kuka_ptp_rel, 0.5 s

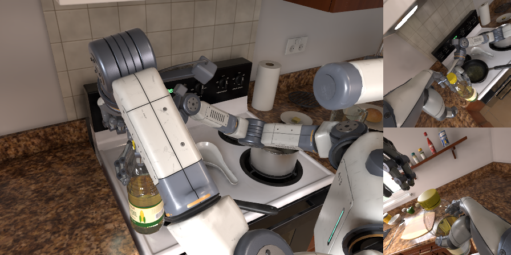R joints 65 25 -39 86 90 -63 45, 504 53 1215, -32 82 -47, 93 36 -1, 64, tips 15 5 125, 21 82 125, 4 87 125, -13 89 121, -27 85 110. L joints 120 31 -74 60 113 -95 -18, 479 113 1349, 0 0 -100, -52 86 0, 57, tips 15 -11 124, 23 -83 125, 6 -83 125, -10 -41 65, -21 -39 59. Torso joints 651. Camera 282 492 1664, 21 -81 -55, -96 -28 4

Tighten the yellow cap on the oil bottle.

R: PTP_REL {A1 -5.39, A2 16.11, A3 4.87, A4 11.16, A5 -2.91, A6 2.92, A7 10.27}
R: GRIP(49.3)
L: PTP_REL {A1 0.87, A2 6.32, A3 0.15, A4 6.02, A5 -2.05, A6 -0.53, A7 5.39}
L: GRIP(57.0)
L: SET_ring({ring_x 0.0, ring_y 1.2, ring_z 1.0})
SET_torso({t1 -1.5})
